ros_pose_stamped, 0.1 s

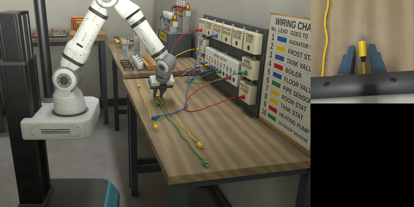R 468 100 18, -14 55 -82, 97 24 -1, 23. Base. Camera 417 -1463 526, 2 94 -33, 100 -2 0
pose: {position: {x: 0.4678, y: 0.1000, z: 0.0181}, orientation: {x: -0.588, y: -0.752, z: -0.181, w: 0.236}}
gripper: {position: 0.0234}
base: {forward: 0.0000, left: 0.0000, turn_left: 0.000}

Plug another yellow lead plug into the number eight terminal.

pose: {position: {x: 0.4679, y: 0.1000, z: 0.0178}, orientation: {x: -0.588, y: -0.752, z: -0.181, w: 0.236}}
gripper: {position: 0.0004}
base: {forward: -0.0001, left: 0.0000, turn_left: 0.000}
